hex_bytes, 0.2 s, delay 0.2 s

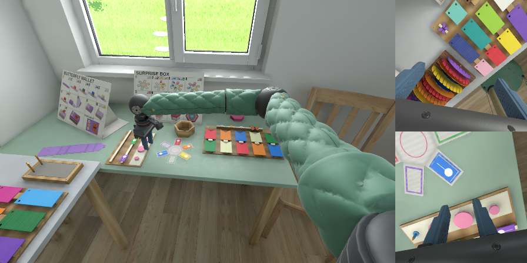R -228 562 642, 0 100 0, -25 0 -97, 36. L -710 247 -8, 0 100 0, 90 0 43, 110. Head -25 37. Camera 625, 0 60 80, 100 -1 0

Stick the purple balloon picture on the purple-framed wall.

7429347EE7EA7EEC3BAC47FA8017FE8008007FF000800800
